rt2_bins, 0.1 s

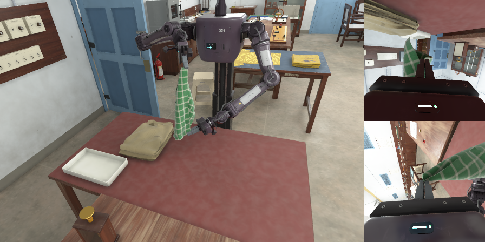R 552 -41 567, 77 44 -46, -40 -23 -89, 2. L 585 -36 186, 62 -74 -26, 76 65 1, 2. Base. Camera 1503 364 932, -75 -36 -55, -39 92 -7

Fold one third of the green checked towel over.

0 128 128 128 128 128 128 255 128 128 128 128 128 128 255 128 128 128
